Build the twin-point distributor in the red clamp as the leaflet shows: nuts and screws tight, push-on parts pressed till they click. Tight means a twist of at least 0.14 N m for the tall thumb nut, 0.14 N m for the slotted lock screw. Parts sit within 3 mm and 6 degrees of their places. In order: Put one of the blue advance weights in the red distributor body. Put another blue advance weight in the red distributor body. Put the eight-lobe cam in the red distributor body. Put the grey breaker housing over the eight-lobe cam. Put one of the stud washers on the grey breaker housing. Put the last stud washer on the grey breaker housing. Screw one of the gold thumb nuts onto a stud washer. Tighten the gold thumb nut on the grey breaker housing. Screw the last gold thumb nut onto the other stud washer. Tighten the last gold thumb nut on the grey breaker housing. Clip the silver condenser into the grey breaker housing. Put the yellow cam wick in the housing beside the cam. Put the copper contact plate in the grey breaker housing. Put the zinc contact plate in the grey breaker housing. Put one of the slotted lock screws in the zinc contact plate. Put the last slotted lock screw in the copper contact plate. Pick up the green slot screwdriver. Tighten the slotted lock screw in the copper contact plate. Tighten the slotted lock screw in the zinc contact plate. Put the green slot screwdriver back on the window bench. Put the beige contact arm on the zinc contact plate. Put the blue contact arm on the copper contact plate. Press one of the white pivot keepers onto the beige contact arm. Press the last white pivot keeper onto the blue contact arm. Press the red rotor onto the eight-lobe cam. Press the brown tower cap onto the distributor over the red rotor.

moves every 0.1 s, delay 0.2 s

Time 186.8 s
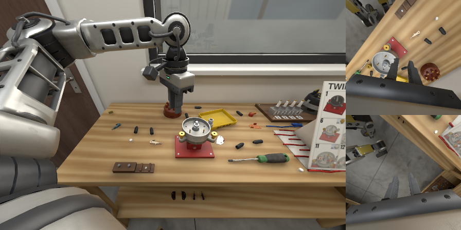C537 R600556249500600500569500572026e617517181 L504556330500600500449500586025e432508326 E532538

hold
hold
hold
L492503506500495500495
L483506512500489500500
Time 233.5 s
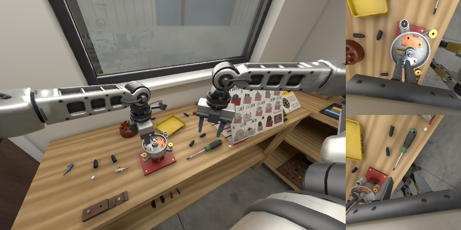C538 R533581326500600500593500464056e602522304 L473594326500600500541500409008e423526275 E473538

L500509500
L500507500
hold
hold
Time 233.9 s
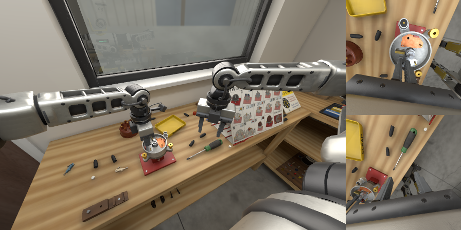C538 R533581326500600500593500464056e602522304 L473597325501600499540499408008e423528275 E473538

L500501500500500500510
L500501500500500500504
hold
hold
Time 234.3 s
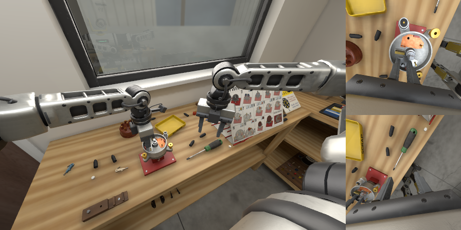C538 R533581326500600500593500464056e602522304 L473597325501600499540499408014e423528275 E473538

R500492500500497500500 L499492499
R500479500500493500500 L497479497
R500470500500490500500 L490474488501500500508
R500468499500489500500 L478479475e469480484
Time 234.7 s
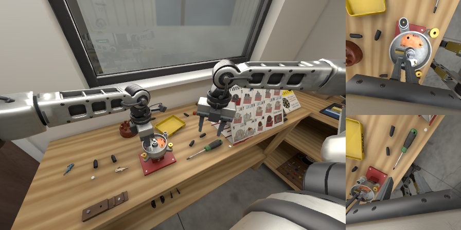C538 R533579326500600500594500467056e602522304 L472595325501600499540499408012e423528275 E473538

R500476500500491500500 L469490466500499500500e461484478
R500488500 L466500462
L467510462499499500500
L468515463
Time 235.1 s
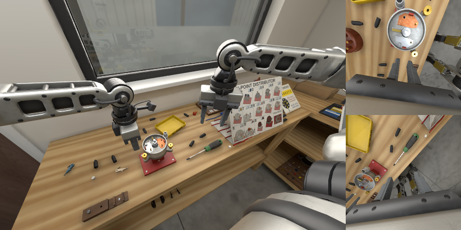C538 R533568326500600500598500480056e602519304 L463589314501600501541500409020e411521269 E473538

L469520464
L469522465499499500500
L469522465
L469523465
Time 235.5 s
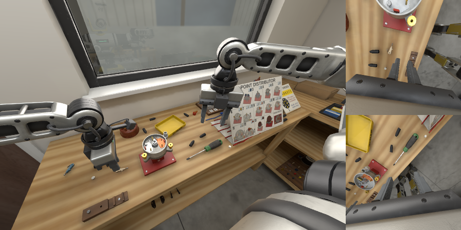C538 R533568326500600500598500480056e602519304 L449595299501600500541500409020e395522257 E473538

L470523465e476507466
L471522466500499500500
L474520469
L478517474
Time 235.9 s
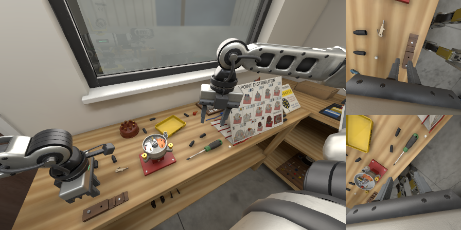C538 R533568326500600500598500480056e602519304 L436605284501600500542500409020e384526243 E473538

L485511484
L493505493
hold
hold
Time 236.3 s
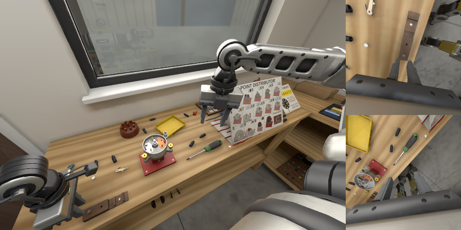C538 R533569326500600500598500480056e602519304 L428612275501600500543500410020e378529231 E473538

hold
L501510500500499501500
L501521500
L501525500
L500521500
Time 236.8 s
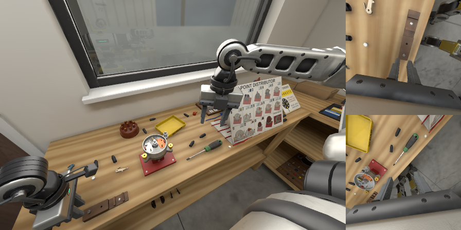C538 R533569326500600500598500480056e602519304 L428613275500600500543500410020e378530231 E473538

L500513500
hold
hold
L500499500500500500480
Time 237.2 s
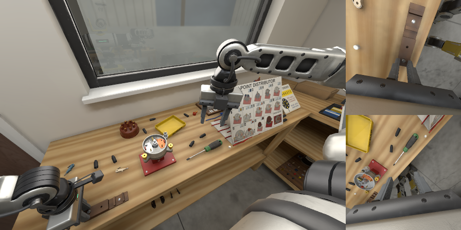C538 R533569326500600500598500480056e602519304 L428622274500600500544500410020e379535233 E473538

hold
hold
hold
hold
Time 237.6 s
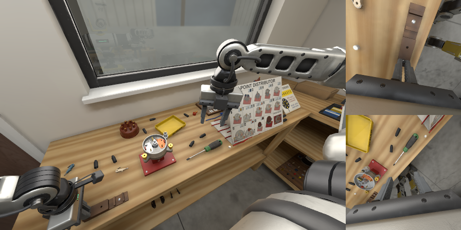C538 R533569326500600500598500480056e602519304 L428622275500600500544500410008e379535233 E473538

hold
Re499500500 L503485504e501489503
L509470509
L520466519
L529470529
L534471535
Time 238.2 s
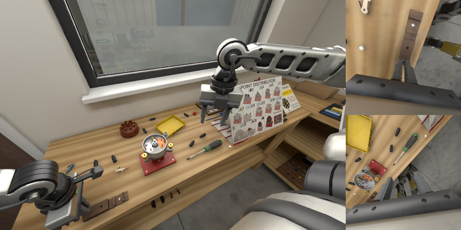C538 R533568326500600500598500480056e602519304 L430615276500600500544500410008e379530234 E473538

L535471536500499500500
L535472535e529486536
L535472535e532486534
L535472535
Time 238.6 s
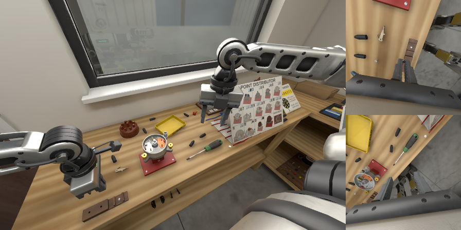C538 R533568326500600500598500480056e602519303 L443602290500600500544500410008e388525249 E473538

L535472535500499500500
L534471535
L534472535
L535474536
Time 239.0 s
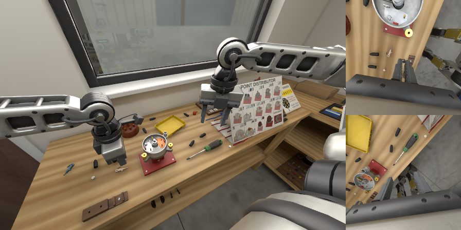C538 R533568326500600500598500480056e602519303 L458590305500600499545500411008e402520263 E473538

L536477536
L536488537501499499500
L534503536
L524523526501499500500
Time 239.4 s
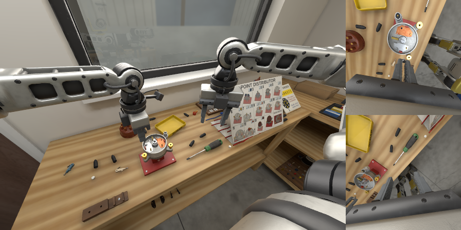C538 R533568326500600500598500480056e602519303 L473579320500600499545499411008e420517273 E473538

L514538515
L506539508
L503531504
L500517502
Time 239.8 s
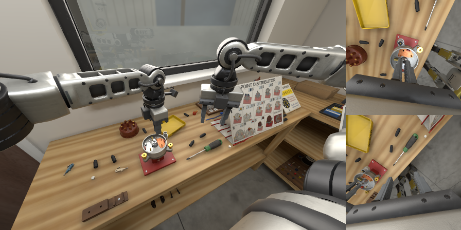C538 R533568326500600500598500480056e602519303 L484586331500600499546500411008e436524278 E473538

L500506500
hold
hold
L500501500
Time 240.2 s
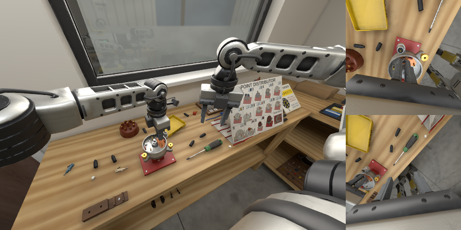C538 R533568326500600500598500480056e602519303 L485595332500600500546500411008e437528279 E473538

L500503500500499500500
L500507500
L500509500
L500506500
hold
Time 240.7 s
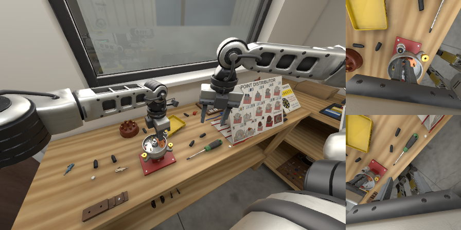C538 R533568326500600500598500480056e602519303 L485596332500600500547500412008e437529279 E473538

L500501500
hold
L500501500500500500510
L500501500500500500504
R500500500500498500500 L499498500
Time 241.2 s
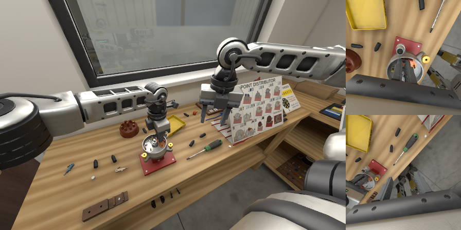C538 R533568326500600500598500480056e602519303 L485598332500600500547500412008e437530279 E473538

R500500500500487500500 L498485499
R500500500500474500500 L494472497500499500500
R500500500500463500500 L482470489500497500500
R500500500500456500500 L469475480500495500500
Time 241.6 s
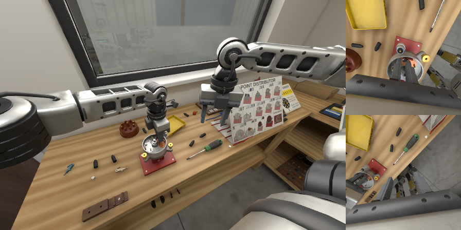C538 R533568326500600500599500488056e602519303 L485595331500600500547500412012e437529279 E473538

R499500500500453500500e499498500 L460484474500492500500e452481483
R499500500500454500500 L456492471499490500500e452485479
R500500500500460500500 L455497470499490500500e453489475
R501501500500468500500 L455498471499490500500
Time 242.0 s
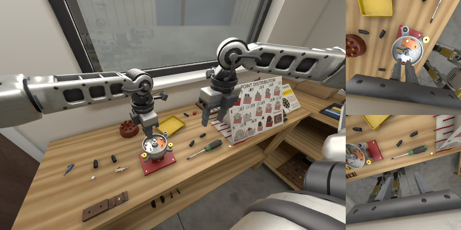C538 R533568326500600500589500546056e602519304 L473585324500600501553501415012e422521274 E473538

R502507502499478502500 L455498471499491500500
R502514504499484504490 L455498471499491500500
R503520505498485505500 L455498471500492500500
R504522506498483506500 L455498471500492500500
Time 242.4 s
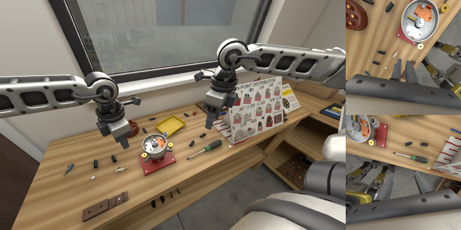C538 R534569326499600500557501582056e602520303 L454584312500600500565500424012e403517263 E473538

R504522506498482507500 L455498471499492500500
R504521506498482507500 L455498471499491500500
R505524507499482507500 L455498472499491500500e476500457
R506526507500483508500 L457498473500492501500e480499457
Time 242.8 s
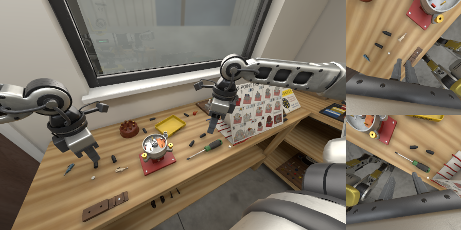C538 R535578329491599495535508593046e605525301 L435583299501600500574500432012e387517246 E473538

R506527507500483508500 L465498477500494501500
R505526507500482508500 L474499482499495500500
R505526508501482508500 L485500491499497500500
R505526508501482509500 L495500497
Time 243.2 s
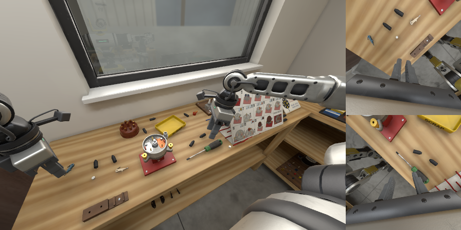C538 R537589332482598491509511599046e608529298 L418582288500600500581500441012e378517228 E473538

R505525507501483509500
R504522507502483509500
R504521506503483509500
R504521506503483509500
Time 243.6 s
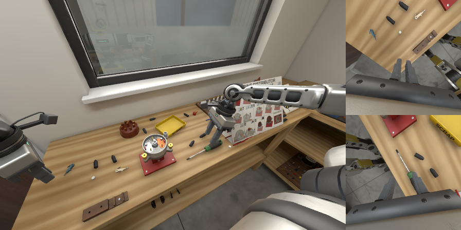C538 R539600335472595485482510598046e608531297 L414582286500600500583500444012e377518224 E473538

R504519505502486508500
R503515505502489506500
R502508503502494503500
R501503501501498501500
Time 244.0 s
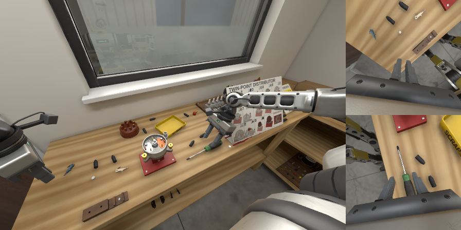C538 R541609337464592481459503591046e607532299 L414582286500600500583500444012e377518224 E473538

hold
hold
R500509499
R500519498
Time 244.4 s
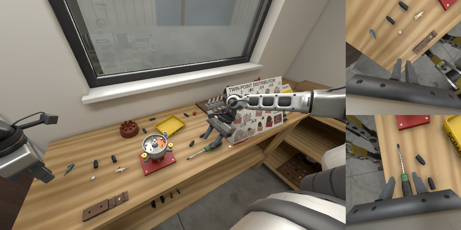C538 R542611338463591481454500589046e607533299 L414582286500600500583500444012e377518224 E473538

R500523498
R500521500e494506506
R500519500e494507505
R500518500
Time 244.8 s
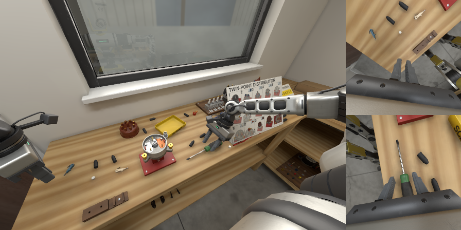C538 R542618337463591481454500589046e605533301 L414582286500600500583500444012e377518224 E473538

R500511500500500500500
R500504500
hold
R500500500500500500460
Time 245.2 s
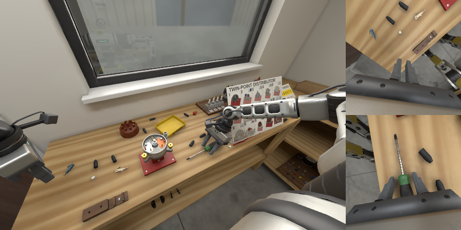C538 R541624337463591480454500589046e603535303 L414582286500600500583500444012e377518224 E473538

R500500500500500500460
R500500500500500500460
R500500500500500500490
R500500500500500500490
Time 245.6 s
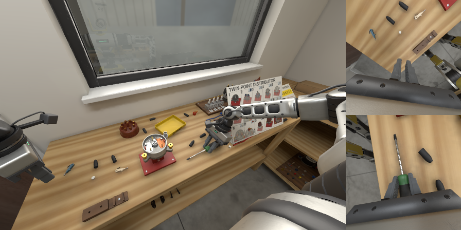C538 R541624337463591480454500589027e603535304 L414582286500600500583500444012e377518224 E473538

R500500500500500500490
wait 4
R499488500499502500500 L511495507500502500540
R497478500497505499500 L522490514500504500540
R495479500494509499500 L532485520500505500538
R494485499491514499500 L537482524500506500500e519486536
R494489499489516499500 L540481526500507500500e523484538
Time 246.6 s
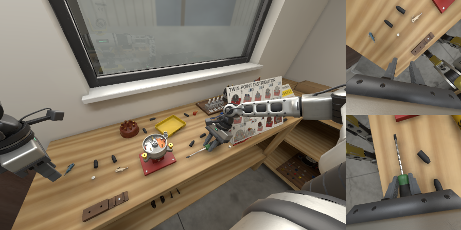C538 R541619337463591480457502590027e605534302 L418580289500600500581500441048e379517229 E473538

R493489499489516499500 L541481526500507500500
R492490499489516498500 L541481525501507500500
R492490499489516498500 L540481525501507500500
R492490499489516499500 L540481525500507500500
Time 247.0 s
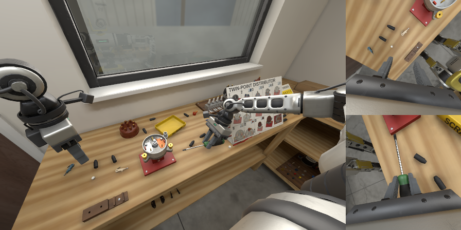C538 R538614337459588475478517596027e604534303 L435572299500600499575500434056e388511245 E473538

R492490499490516499500 L541481526500507499500
R492490499490517498500 L541481526500506499500
R492489499489516498500 L540481525501506500500
R493489499488515498500 L540482524501507500500
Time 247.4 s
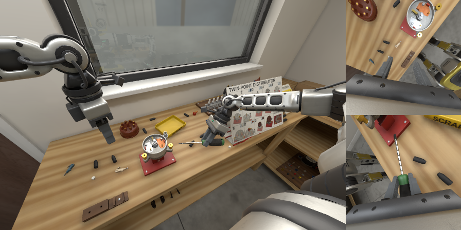C538 R535610337455585472501532595027e604533303 L452564310500600499568500427056e402508258 E473538

R493489499488515497500 L538482524501507500500
R493490499488515497500 L532486520500505500500
R492490498488515497500 L524489514500504500500
R492490498487514497500 L512494508
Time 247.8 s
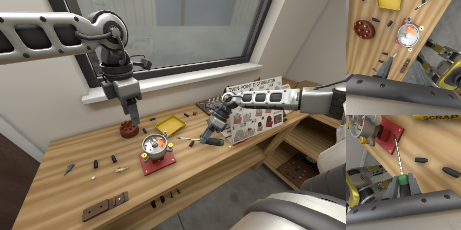C538 R532606336451582469524547585027e603533304 L469556320500600500560500420056e419505268 E473538

R492489499487514496500 L503498503
R492489499487515496500
R492489499488515497500
R493490499488514497500
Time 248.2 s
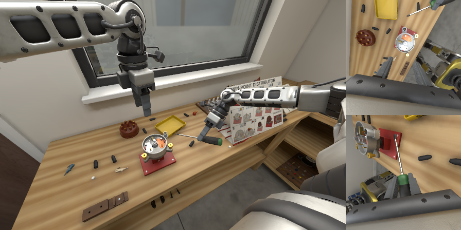C538 R528601336448578465543560567027e602533305 L475553324500600499557500418056e427505271 E473538

R493490499488514497500
R492489499487514496500 L500500500
R492489499486514496500
R492490499486513496500e496495504 Le500501500
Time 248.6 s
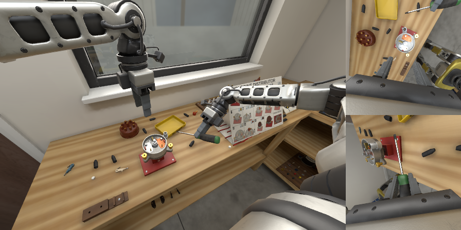C538 R525597335444574463559567545027e602532305 L475553324500600500558500418056e427505271 E473538

R493490499486512495500 Le501497499
R493489499486512495500
R493489499486513495500
R493490499486513495500
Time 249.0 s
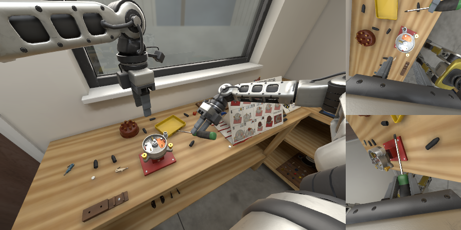C538 R522592335441570459570570518027e600530307 L475553324500600500558500418056e427505271 E473538

R492490499486512495500
R492490499486512495500
R492489499486512496500
R493489499486512496500
